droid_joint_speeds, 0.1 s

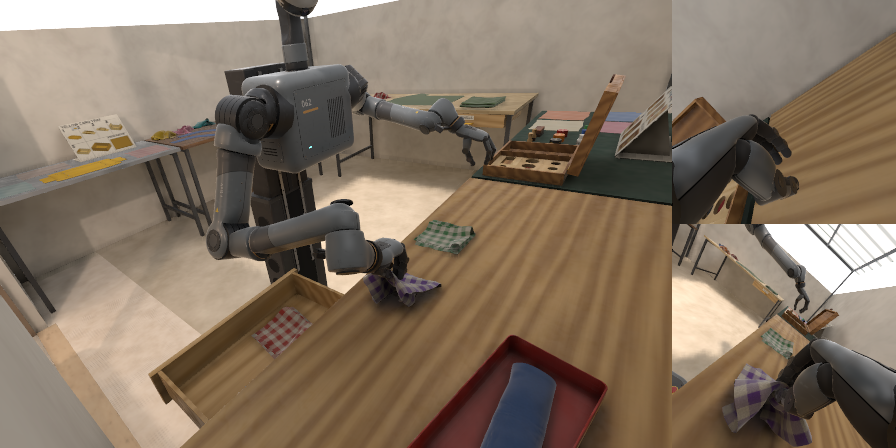R joints -4 26 0 119 81 -92 -65, 412 -168 894, 2 31 -95, 2 95 31, 0, tips 17 42 121, 24 56 125, 6 55 125, -13 50 121. L joints -48 59 21 132 32 -39 38, 411 472 963, 21 3 -98, -96 -19 -21, 28, tips 17 -25 124, 26 -69 125, 6 -69 125, -15 -69 121. Torso joints 705. Base. Camera 749 -716 1379, -58 66 -47, 78 61 -11

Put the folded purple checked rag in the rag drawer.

[-0.04, 0.01, 0.20, -0.32, 0.28, -0.05, -0.36, 1.00, 0.000, 0.000, 0.000, 0.000, 0.000, 0.000, 0.000, 0.000, 0.000, 0.000, 0.000, 0.000, 0.00, 0.00, 0.00, 0.00, 0.00, 0.00, 0.00, 0.71, 0.000, 0.000, 0.000, 0.000, 0.000, 0.000, 0.000, 0.000, 0.000, 0.000, 0.000, 0.000, 0.000, 0.000, 0.000, 0.00]
